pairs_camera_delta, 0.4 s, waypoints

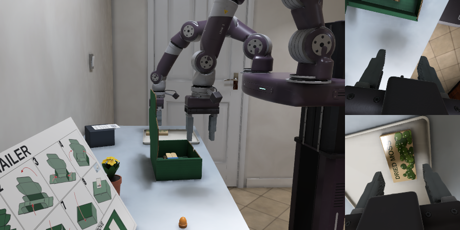R -69 32 1601, 0 98 20, -4 -20 98, 69. L 85 65 971, -2 98 19, 98 -1 17, 58. Base. Camera 413, 1 -98 -19

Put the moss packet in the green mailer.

R: position x=-7 y=+54 z=+8 rotation rx=+0.1 ry=-0.1 rz=+0.5 | L: position x=+1 y=+0 z=+0 | base forward=+0 left=+0 turn_left=+0.0
